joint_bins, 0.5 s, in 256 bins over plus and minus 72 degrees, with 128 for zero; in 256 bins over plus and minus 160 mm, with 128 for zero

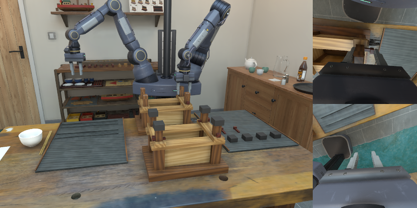R joints 58 6 2 99 -13 59 -51, 248 -553 281, 0 0 -100, -1 -100 0, 40. L joints -5 29 23 134 -49 40 -97, 292 98 177, 0 0 -100, -20 98 0, 57. Torso joints 568. Base. Camera 1590 -26 562, -94 -3 -34, -3 100 0

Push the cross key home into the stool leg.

128 128 128 128 128 128 128 93 125 130 128 126 127 128 131 46 128 128 128 128
